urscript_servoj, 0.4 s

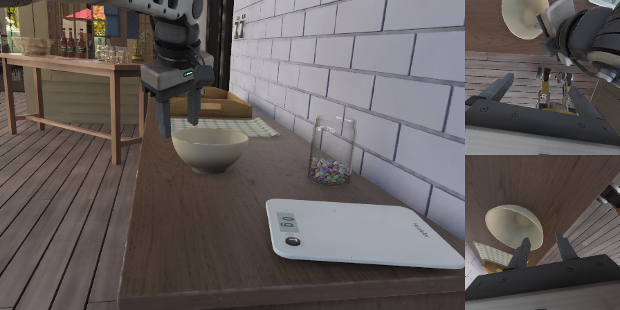R joints 96 -15 -94 57 -73 66 -65, 434 228 102, -1 40 -92, -70 -66 -28, 50. L joints -20 137 43 115 -45 83 -132, 344 211 253, 0 0 -100, 0 -100 0, 110. Torso joints 379. Camera 513 -442 232, 2 96 -26, 100 -1 6
servoj([1.6755, -0.2699, -1.6474, 0.9985, -1.2821, 1.1504, -1.1405]) # right
rq_move(138) # right
servoj([-0.3421, 2.3972, 0.7424, 2.0014, -0.7786, 1.4490, -2.3084]) # left
rq_move(0) # left
set_torso([0.379])

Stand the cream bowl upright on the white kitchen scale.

servoj([1.6570, -0.2881, -1.6570, 0.9735, -1.2903, 1.1391, -1.1517]) # right
